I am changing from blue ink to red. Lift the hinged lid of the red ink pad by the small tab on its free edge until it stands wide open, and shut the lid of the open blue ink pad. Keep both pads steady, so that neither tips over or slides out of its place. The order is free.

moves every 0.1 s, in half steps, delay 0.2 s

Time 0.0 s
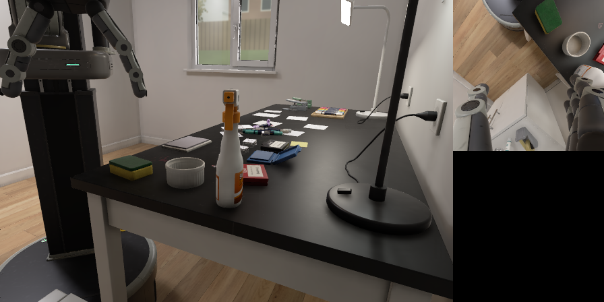C516 R442506363500600500595500532152t500408676i530590678m500590678r470590678e392382428

hold
Re493500494
Re481502484
Re472502478
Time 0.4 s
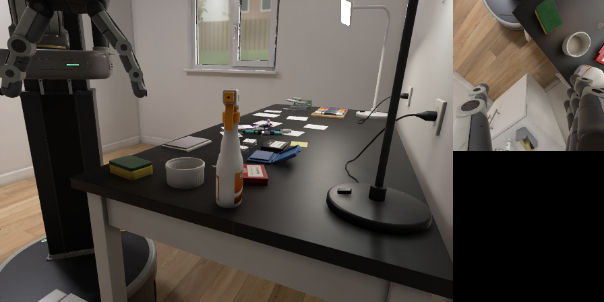C516 R442506363500600500595500532152t500408676i530590678m500590678r470590678e392382428

Re470504478
Re468506477
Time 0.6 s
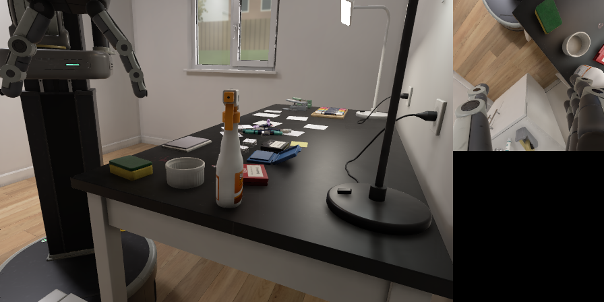C516 R442506363500600500595500532152t500408676i530590678m500590678r470590678e389382426

Re468506475
Re468506475
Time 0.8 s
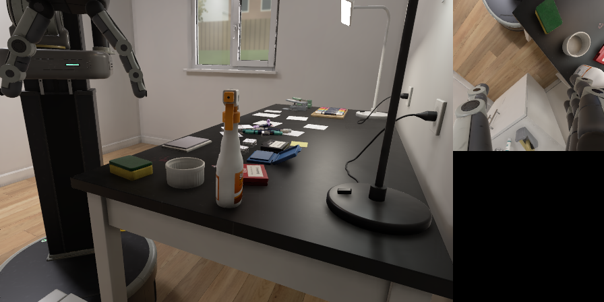C516 R442506363500600500595500532152t500408676i530590678m500590678r470590678e385383423

Re469508473
Re469512473
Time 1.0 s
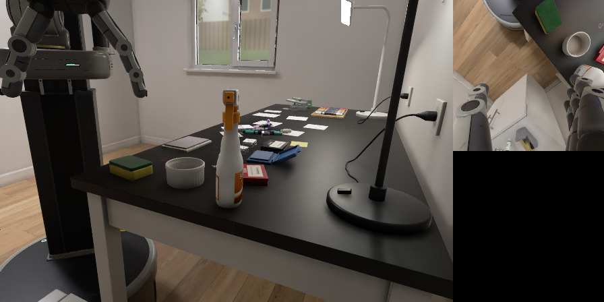C516 R442506363500600500595500532152t500408676i530590678m500590678r470590678e382383420

Re467514473
Re467516473
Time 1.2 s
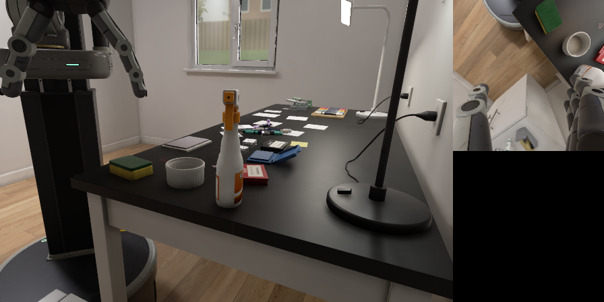C516 R442506363500600500595500532152t500408676i530590678m500590678r470590678e378385417

Re467516471
Re466518468
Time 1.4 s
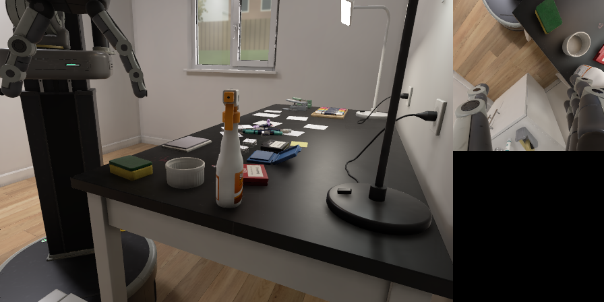C516 R442506363500600500595500532152t500408676i530590678m500590678r470590678e374386414

Re466522468
Re466526468
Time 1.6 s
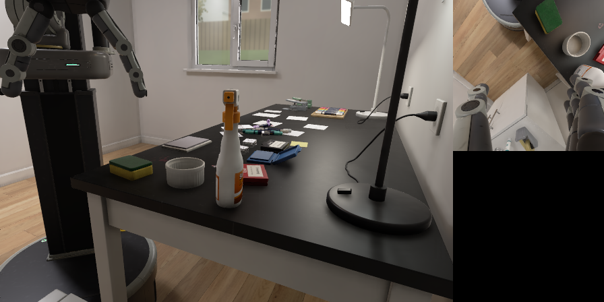C516 R442506363500600500595500532152t500408676i530590678m500590678r470590678e371388411

Re466528468
Re466530466
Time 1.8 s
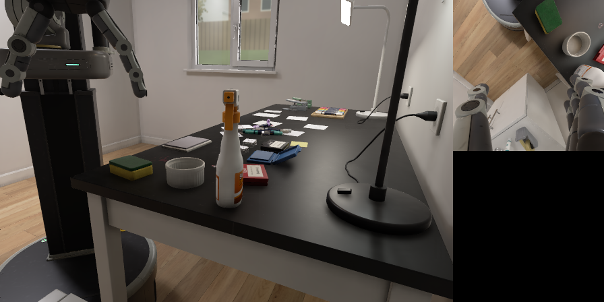C516 R442506363500600500595500532152t500408676i530590678m500590678r470590678e367391408

Re466534466
Re466538466
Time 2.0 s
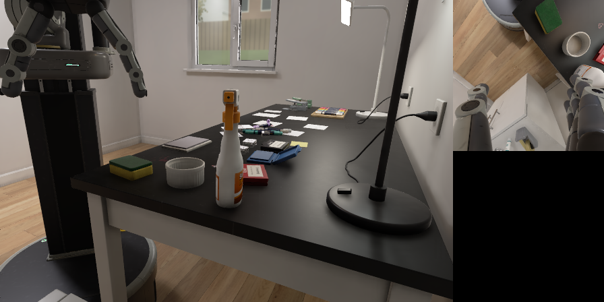C516 R442506363500600500595500532152t500408676i530590678m500590678r470590678e363394404

Re468540465
Re468542465
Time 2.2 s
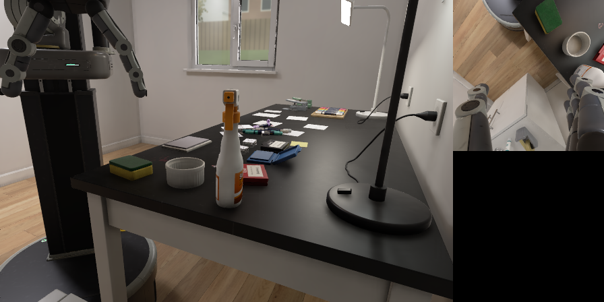C516 R442506363500600500595500532152t500408676i530590678m500590678r470590678e359399400

Re470546465
Re474550468
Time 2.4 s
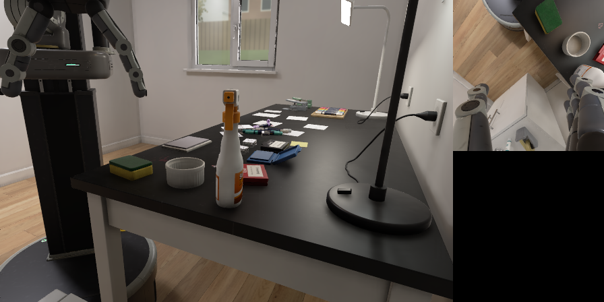C516 R442506363500600500595500532152t500408676i530590678m500590678r470590678e355403396

Re476552469
Re478554469
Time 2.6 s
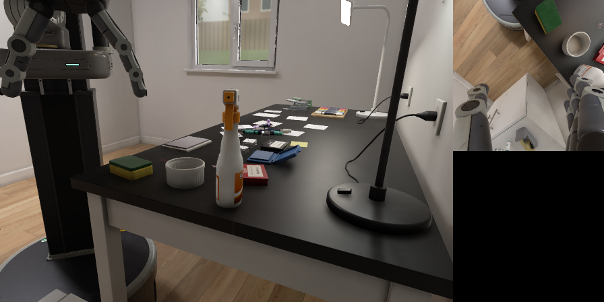C516 R442506363500600500595500532152t500408676i530590678m500590678r470590678e352409393

Re481554472
Re483556474
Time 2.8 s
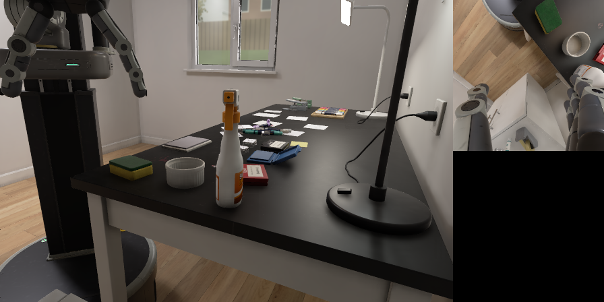C516 R442505363500600500595500532152t500408676i530590678m500590678r470590678e349415389

Re487558475
Re489560475
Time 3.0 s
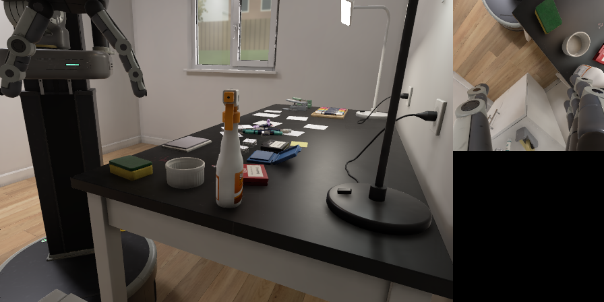C516 R442506363500600500595500532152t500408676i530590678m500590678r470590678e347421386

Re492560478
Re496558481
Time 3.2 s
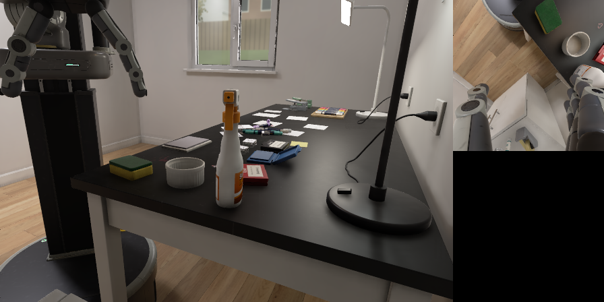C516 R442505363500600500595500532152t500408676i530590678m500590678r470590678e346428384

Re498538487
R500500500
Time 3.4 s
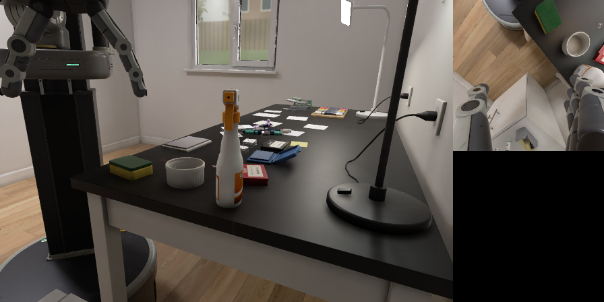C516 R442506363500600500595500532152t500408676i530590678m500590678r470590678e345434382

hold
hold
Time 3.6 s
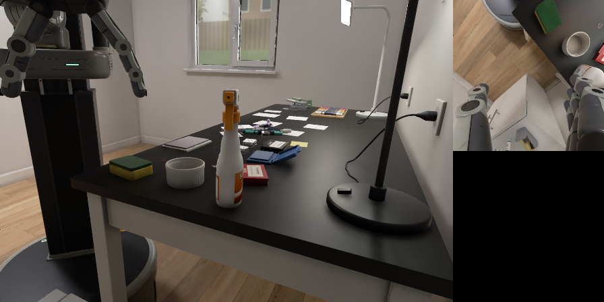C516 R442506363500600500595500532152t500408676i530590678m500590678r470590678e345436381

hold
R516508530502504498500t500506500i500494500m500494500r500494500
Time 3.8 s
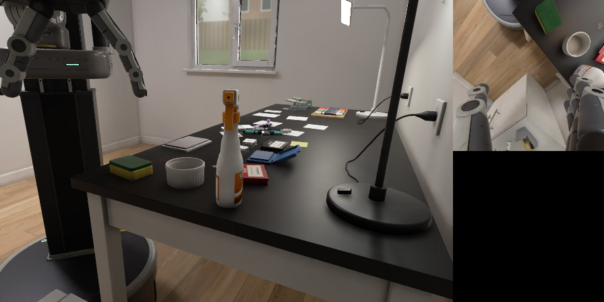C516 R442506363500600500595500532152t500408676i530590678m500590678r470590678e345436381

R535516560506510499500t500512500i500488500m500488500r500488500e522524490
R547522577508512500500i500489500m500489500r500489500e535532487
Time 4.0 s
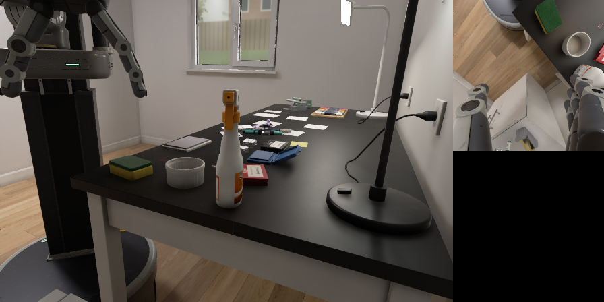C516 R444506365501600501595499531152t500409676i530589678m500589678r470589678e346437381

R554524585511514498500t500510499i500490499m500490499r500490499e544536486
R558524585511514498500t500508499i500489499m500489499r500489499e548538487
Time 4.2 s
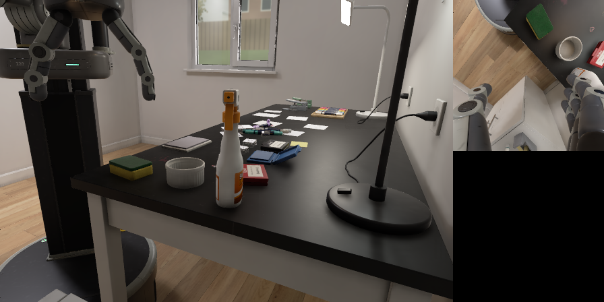C516 R450509376501600505597498525136t500419676i530578679m500578679r470578679e350440379

R560526584511514498500t500507500i500489500m500489500r500489500e551536490
R563526580511514498500t500506500i500488500m500488500r500488500e559542492
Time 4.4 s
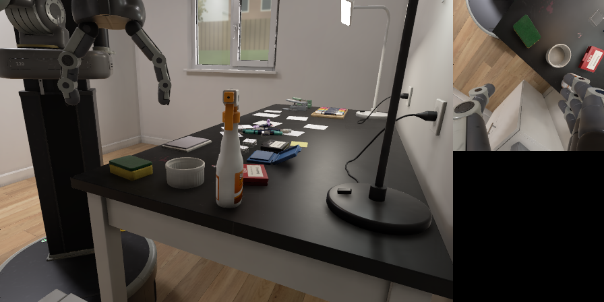C516 R457512386502600509598496519125t500423676i530571678m500571678r470571678e356444378

R566526579511514498500t500507500i500487500m500487500r500487500e562544494
R568526577511514498500t500507500i500488500m500488500r500488500e564540499
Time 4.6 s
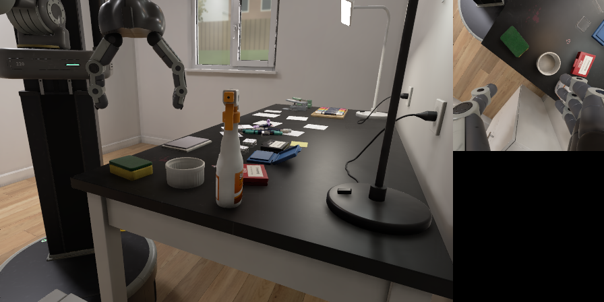C516 R463514393502599511599496515117t500426676i530567678m500567678r470567678e362448377

R570526576511512498500t500508499i500488500m500488500r500488500e571544502
R573526572511512498500t500509499i500495500m500495500r500495500e570542506
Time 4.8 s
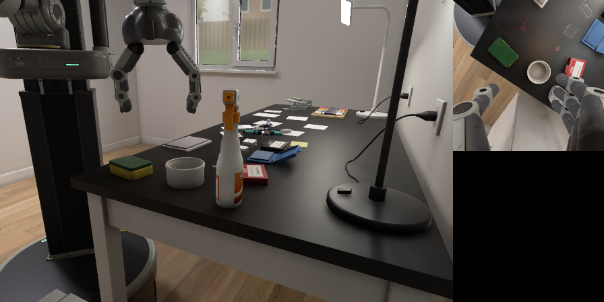C516 R472518403504599516600495508103t500431676i530557678m500557678r470557678e370453377

R576528569511514498500t500510500i500495500m500495500r500495500e571544511
R579528565511514498500t500511500i500497500m500497500r500497500e574546515
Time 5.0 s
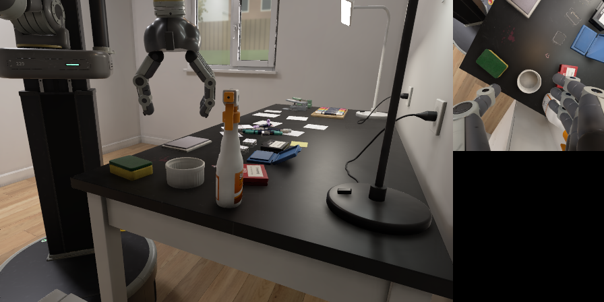C516 R479520409504598519600495504095t500434676i530553678m500553678r470553678e379457377

R581526562511514498500t500511500i500497500m500497500r500497500e575540522
R582528560511514498500t500505500i500496500m500496500r500496500e572538525
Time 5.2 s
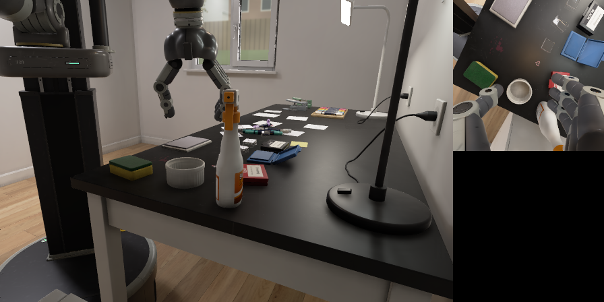C516 R488523417506597522600495498089t500440676i530552678m500552678r470552678e388462379

R584524556511514498500t500501500i500499500m500499500r500499500e577536532
R587526555510514500500t500503500i500498500m500498500r500498500e576538538
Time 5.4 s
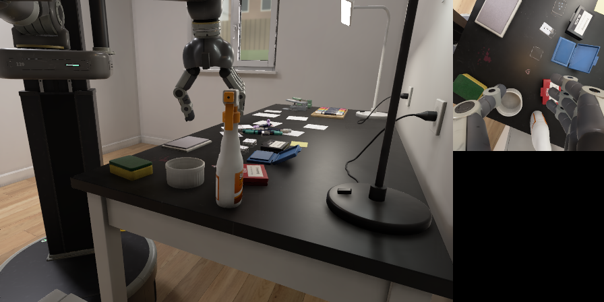C516 R499527425507596527600495491081t500445676i530549678m500549678r470549678e397466382

R590528551510514500500t500512500i500495500m500495500r500495500e575532542
R592526548511514498500t500503500i500501500m500501500r500501500e574528546
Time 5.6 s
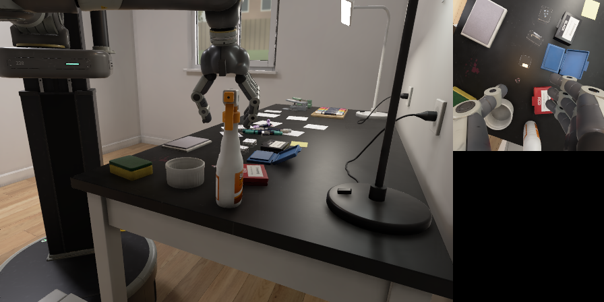C516 R509530432507595530599497486080t500446676i530549678m500549678r470549678e406469386

R593524544511514498500e573528552
R594524540510514500500i500503500m500503500r500503500e573524560
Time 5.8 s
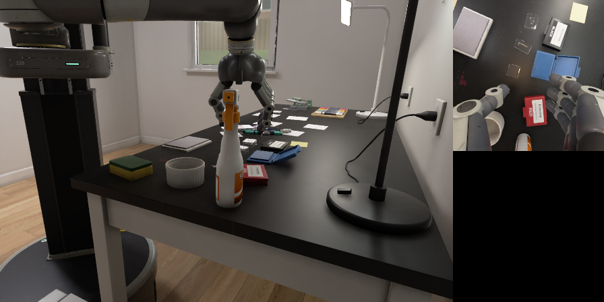C516 R517532436508594533598498482072t500451676i530547678m500547678r470547678e415472392

R595526536510514500500e574518566
R594522531509512498500e571510570
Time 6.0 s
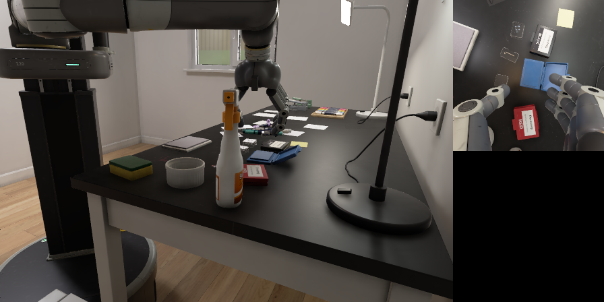C516 R528535440509593537597500477077t500449676i530549678m500549678r470549678e424475399

R588520528509512498500e572512578
R577518522508510500500
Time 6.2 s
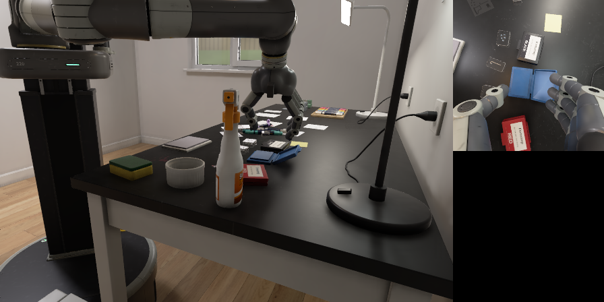C516 R538538444510591540596502472077t500449676i530549678m500549678r470549678e433476407

R564516515506508499500
R542508506503506496500
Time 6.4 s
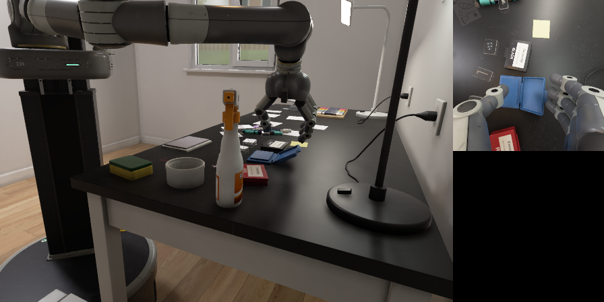C516 R548541448510589544595505468078t500449676i530549678m500549678r470549678e441476417

R516500501
R503498495498502498500
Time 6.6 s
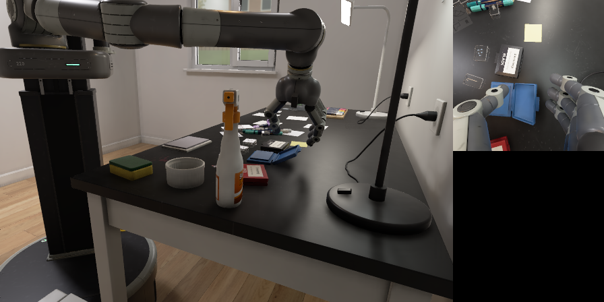C516 R552542449511589544594505467078t500449676i530549678m500549678r470549678e445476424

hold
hold
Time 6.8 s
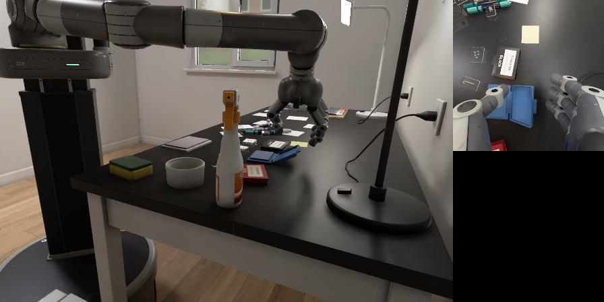C516 R552541448512589544594504466078t500449676i530549678m500549678r470549678e445476424

R489518496
R477538491
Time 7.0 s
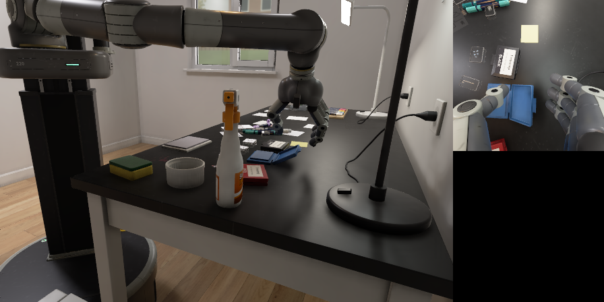C516 R552542448512589544594504466078t500449676i530549678m500549678r470549678e445476424

R478544496
R485536501
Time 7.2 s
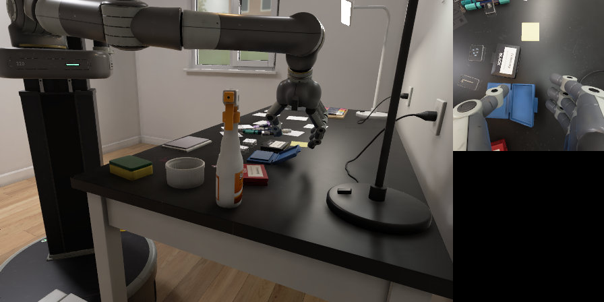C516 R550546447512589543594503466078t500448676i530549678m500549678r470549678e443478421

R487520505
R482506507
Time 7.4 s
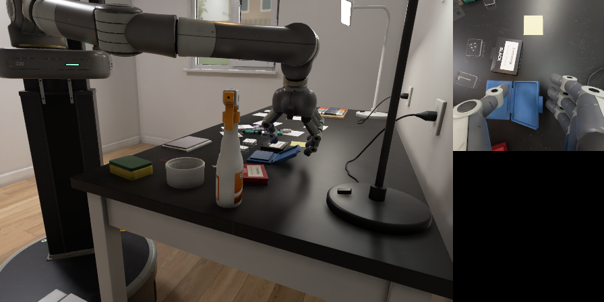C516 R548551448512589543594503466078t500448676i530549678m500549678r470549678e441481419

R483494505e484512480
R489486502
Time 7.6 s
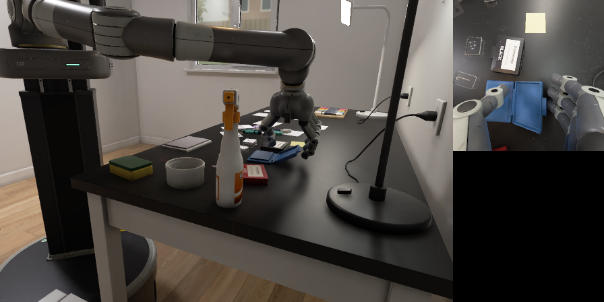C516 R546551448512589543594503466078t500448676i530549678m500549678r470549678e439482417

R491478502
R491472504
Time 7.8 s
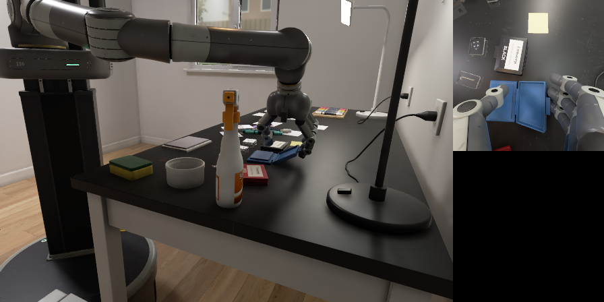C516 R545550449513589543594503466078t500448676i530549678m500549678r470550678e438483415

R487470505
R485470505
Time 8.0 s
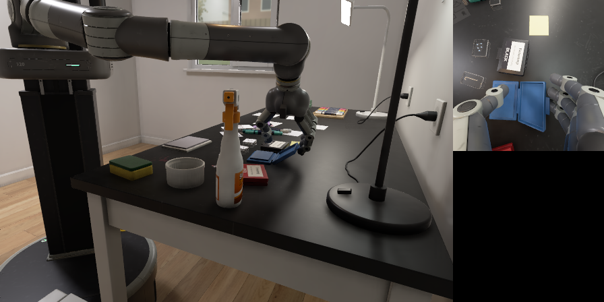C516 R544547449513589543594503466078t500448676i530549678m500549678r470550678e437482413

R483470505
R478472508
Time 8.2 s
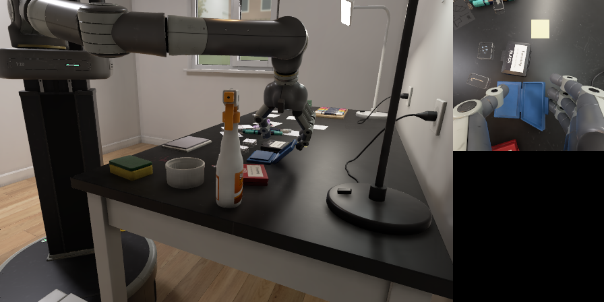C516 R542543450513589543594503466078t500448676i530549678m500549678r470550678e435480411

R474474509
R474478509
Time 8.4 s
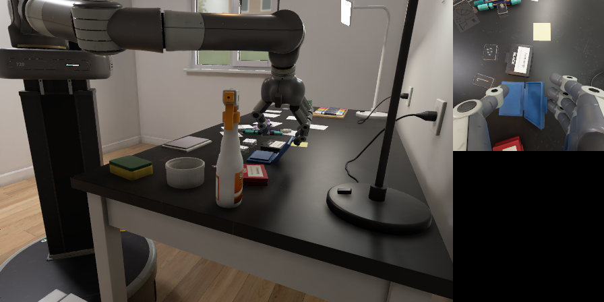C516 R540540450513589543594503466078t500448676i530549678m500549678r470550678e433479408

R471484510e476506479
R469490512e475514481
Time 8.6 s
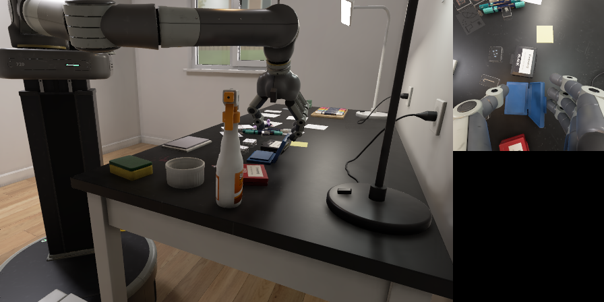C516 R536537452513589543594503466078t500448676i530549678m500549678r470550678e431479406

R467494512
R465500513502500502500
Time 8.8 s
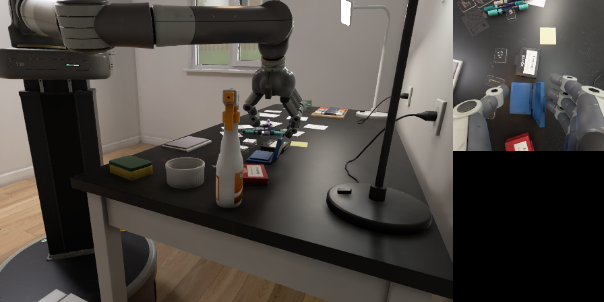C516 R534536453513589543594503466078t500448676i530549678m500549678r470550678e428480403

R463506513
R461510512502500502500
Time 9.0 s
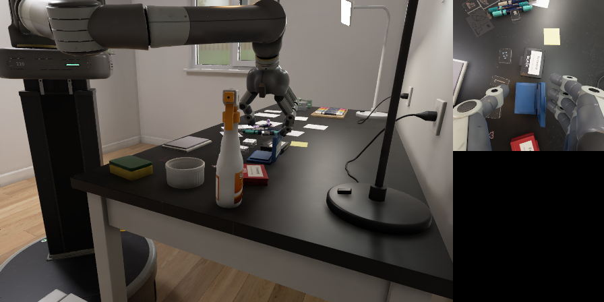C516 R529536455513589544594504466078t500448676i530549678m500549678r470550678e425481401

R461514512
R463518513502500502500
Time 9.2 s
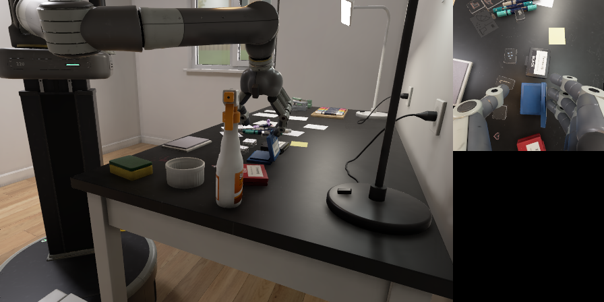C516 R525537456512589544594504465078t500448676i530549678m500549678r470550678e422483399

R465522513501500504500
R467526512e483526494
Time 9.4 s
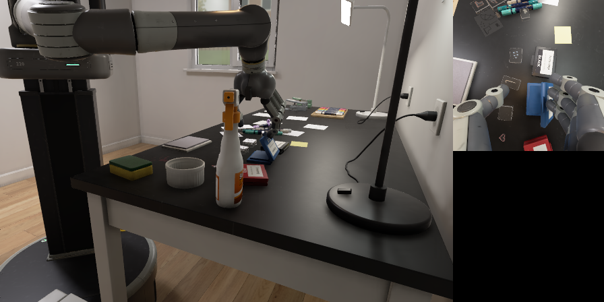C516 R521539457512589544594505465078t500448676i530549678m500549678r470550678e419484397

R471526510502498502500e481526494
R476526509e485518495
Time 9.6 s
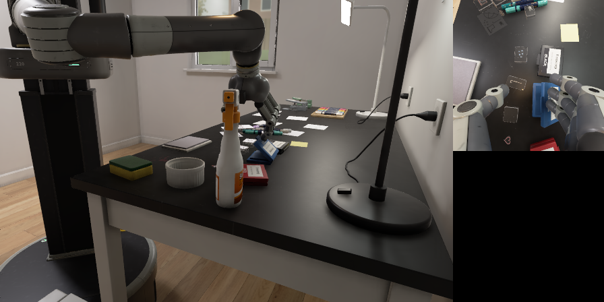C516 R517542459511589544594506465078t500448676i530549678m500549678r470550678e417487396

R480524506e488516498
R487520503
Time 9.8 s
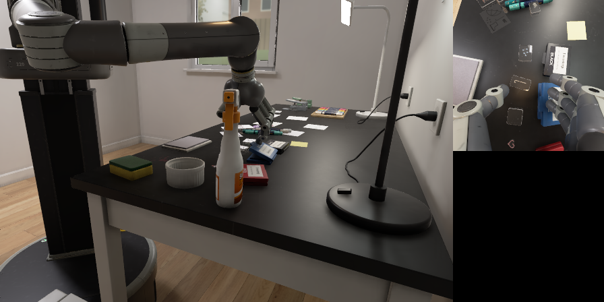C516 R515545460510589545594506466078t500448676i530549678m500549678r470550678e415489395

R491518502
R493518503
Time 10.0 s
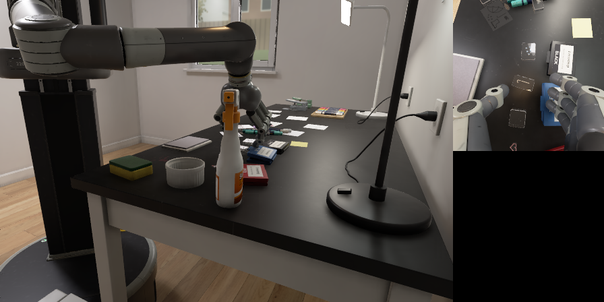C516 R513548460510589545594506466078t500448676i530549678m500549678r470550678e414491395

hold
hold
